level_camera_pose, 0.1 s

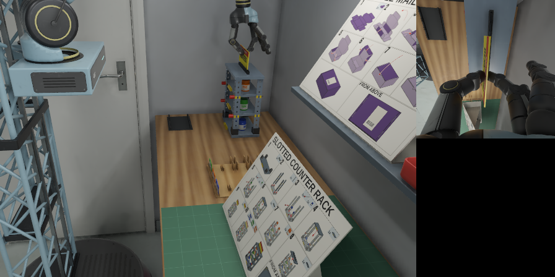R 163 325 1467, 10 99 0, 99 -10 13, 0, tips 0 -11 175, 30 95 177, 0 8 178, -30 95 176. Base. Camera 1509, 1 45 89, 100 -3 0
R541581617510599500599490513000t500500500i500500500m500500500r500500500 B500500500

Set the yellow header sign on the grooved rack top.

R543581627511599501598489514000t500521489m500467480
